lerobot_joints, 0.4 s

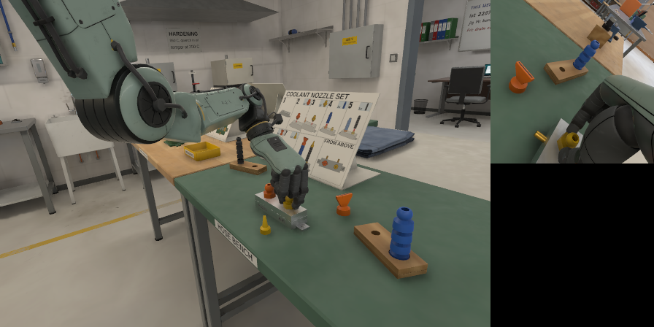R joints -22 15 74 -34 -105 113, 538 59 896, 1 -1 -100, -9 -100 1, 9, tips 18 37 148, 21 75 150, 8 54 76, -13 51 67. Torso joints 833. Camera 92 -330 1200, 60 73 -33, 75 -65 -8
{"j1.pos": -22.4, "j2.pos": 15.2, "j3.pos": 74.2, "j4.pos": -34.2, "j5.pos": -105.4, "j6.pos": 113.4, "grip.pos": 8, "thumb_x.pos": 17.8, "thumb_y.pos": 36.7, "thumb_z.pos": 148.1, "index_x.pos": 20.8, "index_y.pos": 75.3, "index_z.pos": 149.7, "middle_x.pos": 8.1, "middle_y.pos": 53.8, "middle_z.pos": 76.0, "ring_x.pos": -13.4, "ring_y.pos": 51.4, "ring_z.pos": 67.2, "t1.pos": 833.0}

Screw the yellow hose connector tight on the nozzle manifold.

{"j1.pos": -20.4, "j2.pos": 20.7, "j3.pos": 66.1, "j4.pos": -29.1, "j5.pos": -111.0, "j6.pos": 126.7, "grip.pos": 0, "thumb_x.pos": 22.3, "thumb_y.pos": 54.6, "thumb_z.pos": 143.2, "index_x.pos": 23.5, "index_y.pos": 57.9, "index_z.pos": 144.1, "middle_x.pos": 8.1, "middle_y.pos": 53.9, "middle_z.pos": 76.0, "ring_x.pos": -13.3, "ring_y.pos": 50.6, "ring_z.pos": 67.7, "t1.pos": 833.0}
